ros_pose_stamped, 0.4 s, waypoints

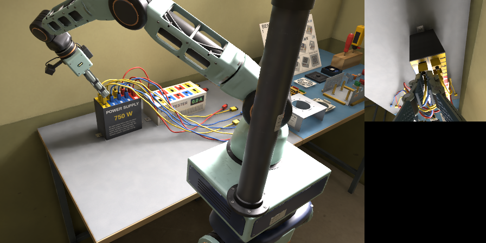R 569 191 192, 1 -50 -87, 100 1 0, 10. Base. Camera -370 523 717, 67 -49 -55, -56 -82 4
pose: {position: {x: 0.5686, y: 0.1908, z: 0.1924}, orientation: {x: 0.680, y: 0.686, z: -0.181, w: 0.184}}
gripper: {position: 0.0096}
base: {forward: 0.0000, left: 0.0000, turn_left: 0.000}

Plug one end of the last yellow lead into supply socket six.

pose: {position: {x: 0.5686, y: 0.1909, z: 0.1690}, orientation: {x: 0.680, y: 0.686, z: -0.183, w: 0.182}}
gripper: {position: 0.0098}
base: {forward: 0.0001, left: 0.0000, turn_left: 0.000}
